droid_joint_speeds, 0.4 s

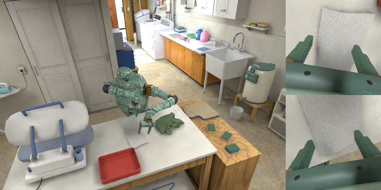R joints 131 -22 -101 88 -106 108 -149, 365 124 79, 22 -26 -94, 59 -73 34, 80. L joints 112 63 -93 99 122 -87 100, 572 313 76, 25 -24 -94, 58 -74 35, 79. Torso joints 216. Base. Camera 1676 755 1162, -80 -31 -51, -31 95 -8

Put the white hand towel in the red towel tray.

[0.06, 0.02, 0.04, 0.00, 0.03, 0.04, -0.05, 0.27, 0.05, 0.00, 0.02, 0.00, 0.06, -0.07, 0.03, 0.28, 0.000, 0.000, 0.000, 0.000]
